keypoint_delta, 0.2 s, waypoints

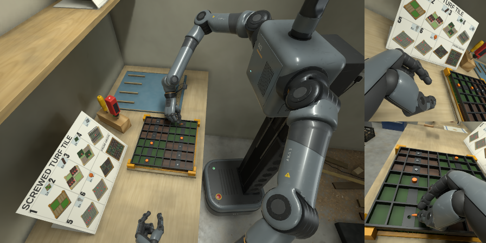R -19 801 665, 42 89 -16, -40 3 -92, 0, tips 17 40 123, 24 57 125, 6 43 72, -13 40 63. L -103 718 153, 12 41 91, 98 -18 -5, 11, tips 17 -27 123, 25 -65 125, 6 -44 75, -13 -40 67. Base. Camera 1726, 0 77 63, 100 0 0

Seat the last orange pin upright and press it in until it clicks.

R500493500502500505499500496t500502501i500496500m500500503r500499503 Lt499501500i500500500m500500499r500500500
